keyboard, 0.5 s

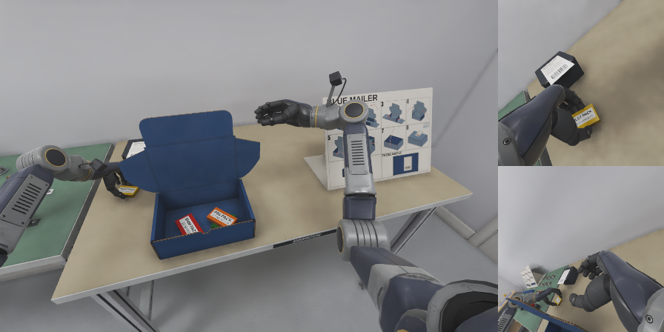R 39 264 553, -95 21 -25, -25 1 97, 45, tips 15 17 125, 21 77 125, 4 77 125, -12 77 122, -27 80 109. L -402 488 487, 17 99 1, -14 3 -99, 34, tips 16 -20 124, 21 -69 125, 4 -70 124, -13 -69 122, -28 -68 109. Base. Camera 1363, 0 62 78, 100 0 0

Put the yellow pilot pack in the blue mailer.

R> f39 z22 thumb 0 -13 0 index 0 13 0 middle 0 13 0 ring 0 13 0 little 0 10 0 L> r32 s2 x15 thumb -1 6 3 index 0 -1 1 middle 0 0 1 little 1 2 0
